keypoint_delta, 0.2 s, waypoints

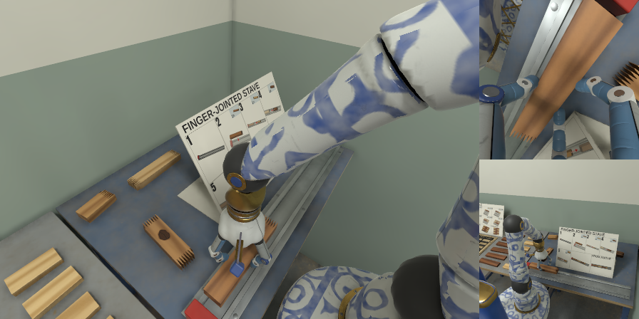R 22 491 257, -1 100 0, -81 0 59, 52, tips 0 -38 147, 27 16 146, -28 16 146. Base. Camera 556, 3 66 75, 100 -5 0

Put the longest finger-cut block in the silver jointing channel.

R507503495489499509513499492t500510498i499493499m502494499 B500500500
